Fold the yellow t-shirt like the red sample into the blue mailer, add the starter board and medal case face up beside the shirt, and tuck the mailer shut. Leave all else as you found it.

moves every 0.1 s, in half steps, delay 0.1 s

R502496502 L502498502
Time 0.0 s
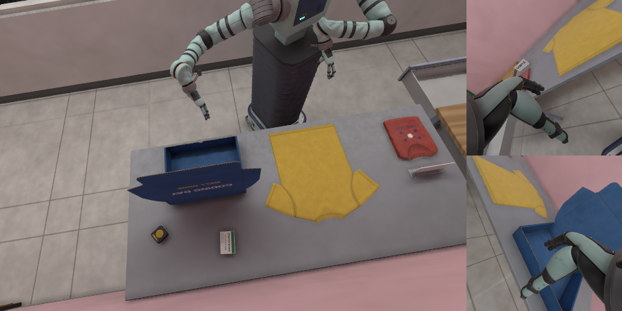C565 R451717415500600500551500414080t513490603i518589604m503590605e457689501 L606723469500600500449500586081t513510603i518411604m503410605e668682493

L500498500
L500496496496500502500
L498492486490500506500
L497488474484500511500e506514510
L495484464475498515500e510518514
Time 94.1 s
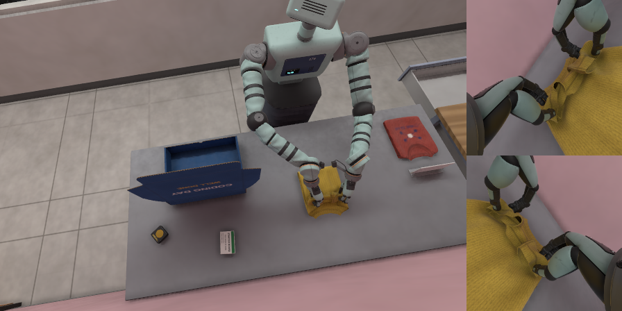C565 R576757312501600494536494407024t513523604i518559606m503560605e513700386 L608757315499600495512505599024t513477604i517441605m503440605e642724407

R498492504492500498500 L500492504494500502500t500504500i500498500
R498492504492500498500 L500492504492498502500
R500492504492500498500 L502492504492498502500
R498490504492500498500 L502492504492498502500
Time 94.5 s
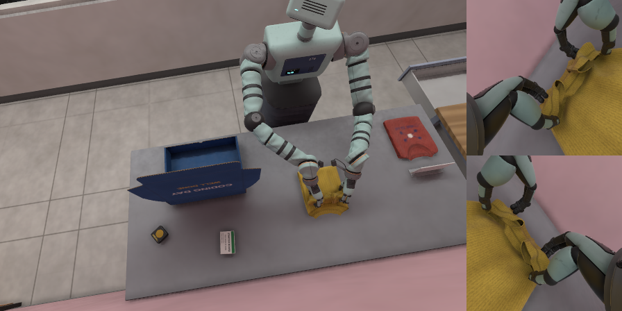C565 R576756312504599489535489407040t513513604i518566606m503566605e510700386 L608756315499599489512511599040t513487604i517434605m503435606e643726409

R498490504494502498500 L500490504492498502500
R498492504494502498500 L500492504492498500500
R500496504496500498500
hold
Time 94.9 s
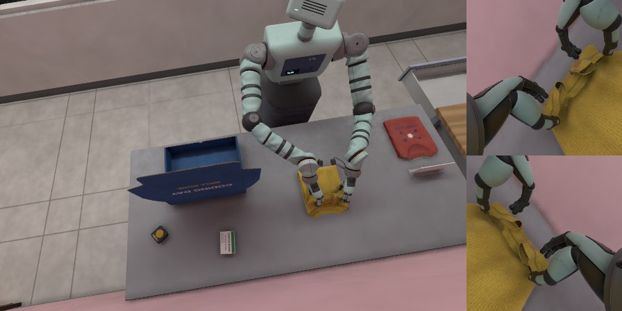C565 R576755312505599484534483407040t513513604i518566606m503566605e508700386 L608755315498599483510517598040t513487605i517434605m503435606e645728410

hold
hold
hold
R500496504496500500500 L500496504496500500500
R500498506492500498500 L500498506492500502500
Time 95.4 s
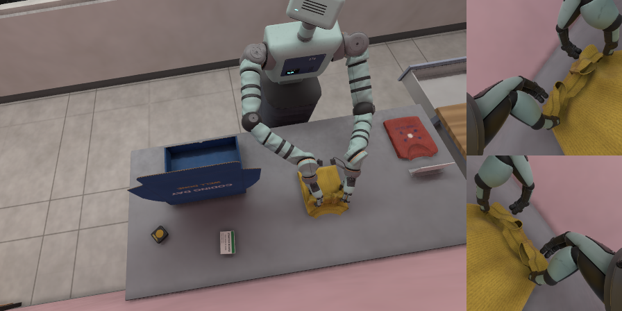C565 R576755312506598483534482408040t513513604i518566606m503566605e508700386 L608755315498598483510518598040t513487605i517434605m503435606e645728411

R500500506490498496500 L498500506490500502500
R500500504488498496500 L498500506486500502500
R502500506484498493500 L496500506484502501500
R502500506482498493500 L496500506482500501500
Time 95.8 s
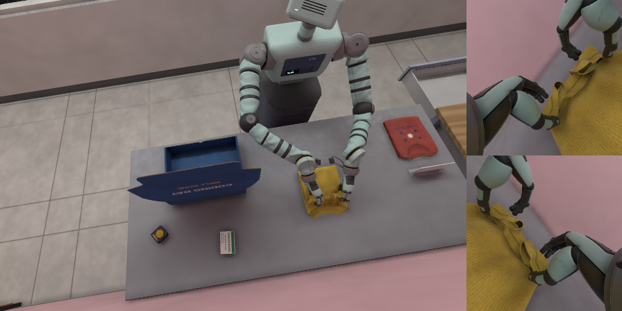C565 R577756312509596475534474410040t513513604i518566606m503566605e505702387 L608756315497596474510526596040t513487605i517434605m503435606e646731413

R502500502484500493500 L496498502482500501500
R504498498486500494500e502516504 L496498498484500503500
R506498490486500496500 L496498490486500502500
R507496484486500496500 L499498484488500502500
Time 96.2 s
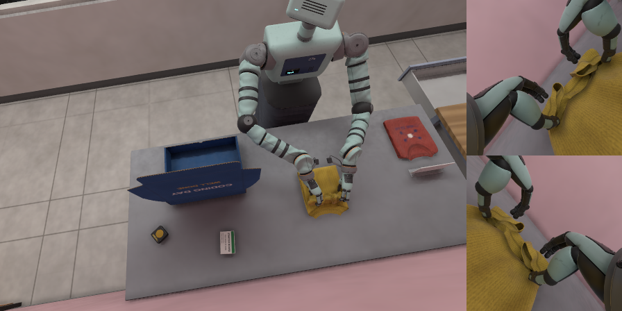C565 R577756311514592464533462414040t513513604i518566606m503566605e503707388 L607756314496592462509538592040t513487605i517434605m503435606e647735416

R505496482488500496500 L499496482488500502500
R503498482490500496500 L499496482488500502500
R505498482492500496500 L499498482490500500500
R505498480492500498500 L501498480492500500500
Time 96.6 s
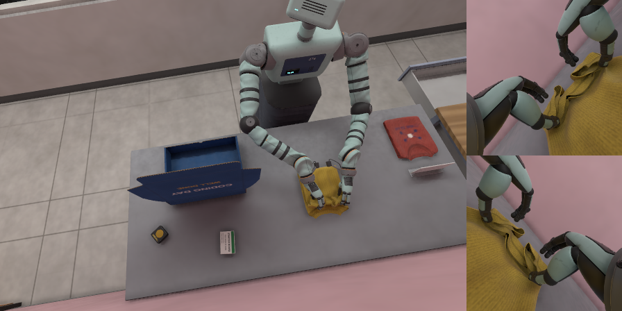C565 R579756307517589457532454417040t513513604i518566606m503566605e506710389 L606756310495589454509546588040t513487605i517434605m503435606e646735416

R505498480492500498500 L501498478494500502500
R505498480494500498500 L501500480494500502500
R503498480496500498500 L501498480
R503498480496500500500 L501498480496500500500
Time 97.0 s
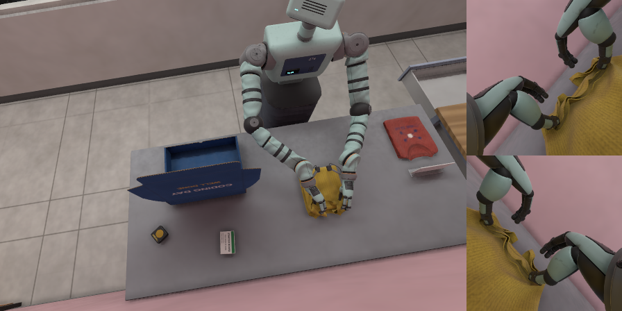C565 R580756301518587454531450419040t513513604i518566606m503566605e510711389 L606757304495587450509550586040t513487605i517434605m503435606e644733414

R503498480494500500500 L501498480496500500500
R503500482 L501498480496500500500
R503498484496500498500 L501498484496500500500
R501496484496500498500 L503496484496500500500
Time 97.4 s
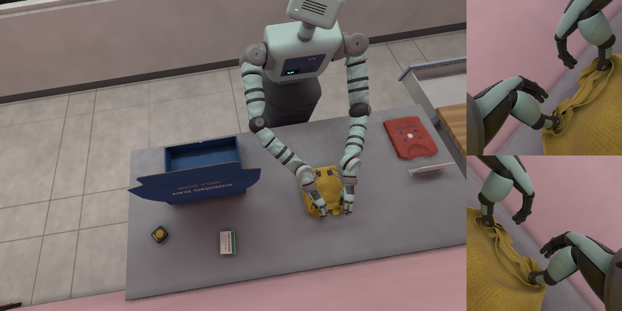C565 R581757296519585451531448421040t513513604i518566606m503566605e516712389 L607757299495585448509552585040t513487605i517434605m503435606e640729410

R501496484496500498500 L503496484496500502500
R500494486496500498500 L503494484494500502500
R500494490496502500500 L502496490
R500492496496502500500 L500492496
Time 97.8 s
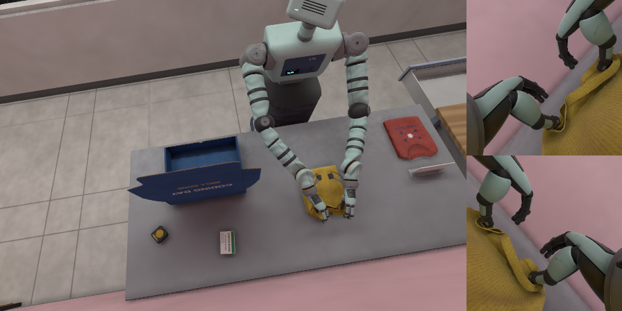C565 R581757292520584449530445422040t513513604i518566606m503566605e522712390 L607757295494584445509555583040t513487605i517434605m503435606e637726408

R498484502 L500484502498500500500
R498476506 L502476504
R496468508 L502468506
R496464506 L502466506
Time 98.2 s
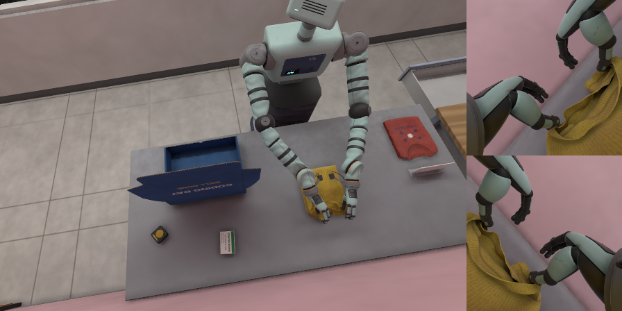C565 R581754291520583448530444423040t513513604i518566606m503566605e522711389 L608754294494583445509556583040t513487605i517434605m503435606e638725407

R498468506 L502470506
R498476506e494482494 L500476504
R498486506 L500484504
hold
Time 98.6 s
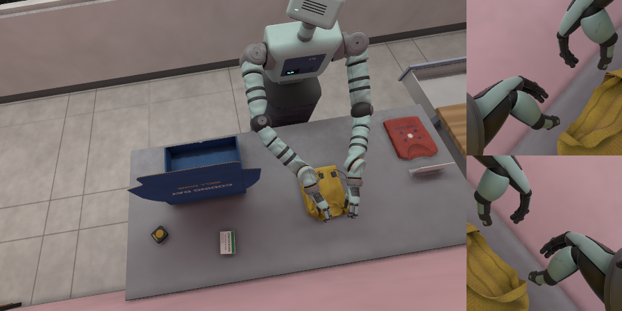C565 R581748292520583448530444423040t513513604i518566606m503566605e518707388 L608748295494583445509556583040t513487605i517434605m503435606e640725407

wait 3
R498496504
hold
Le504486492
Le510478490
